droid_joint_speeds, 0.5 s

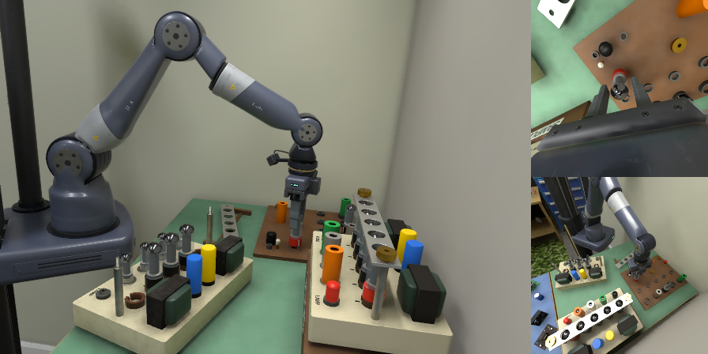R joints 27 44 72 0 63 -161, 523 -239 882, 0 0 -100, 72 69 0, 41. Torso joints 449. Base. Camera 33 -991 1255, 44 85 -29, 89 -44 7

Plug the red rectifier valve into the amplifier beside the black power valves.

[0.00, 0.00, 0.00, 0.00, 0.00, 0.00, 0.99, 0.000, 0.000, 0.000, 0.000]
